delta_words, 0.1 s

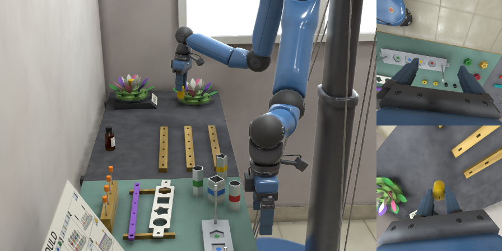R -42 744 2109, -9 100 3, -39 -1 -92, 29. L 166 700 1051, 0 100 0, 2 0 -100, 94. Base. Camera 1729, -1 40 92, 100 1 0

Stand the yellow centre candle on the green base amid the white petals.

R right 11 up 15 away 48 cw 4 close 2 L away 1 B500500500
